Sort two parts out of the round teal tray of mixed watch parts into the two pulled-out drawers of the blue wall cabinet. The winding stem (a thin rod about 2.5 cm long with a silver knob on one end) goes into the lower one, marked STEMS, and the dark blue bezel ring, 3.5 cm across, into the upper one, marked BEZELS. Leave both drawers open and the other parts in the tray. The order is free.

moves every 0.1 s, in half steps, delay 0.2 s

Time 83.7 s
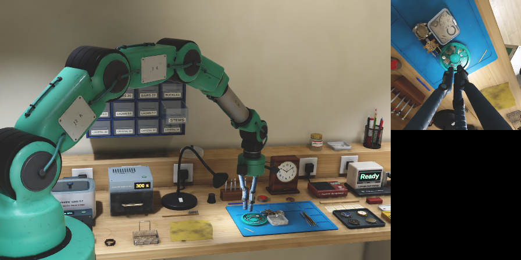C516 R551694683500600500535500406011e484548602

R504510498
R504510498
R503508499
R503508499
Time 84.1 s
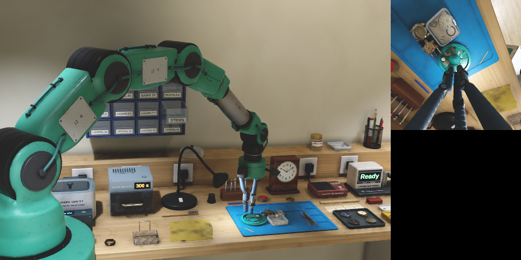C516 R551697683500600500535500406011e485550602

R503508499
R501508498
R501510498
R503510499
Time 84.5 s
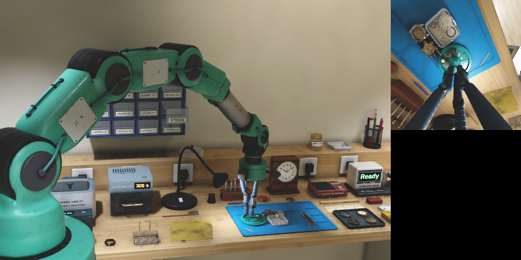C516 R552698683500600500535500406011e485551602

R503510499
R500510500
R498508499
R500508500
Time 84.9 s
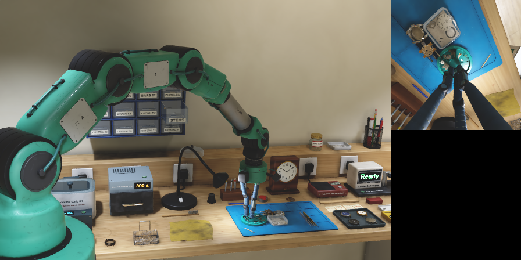C516 R552701683500600500535500406011e486553602

R500510500
R500510500
R500498500
hold
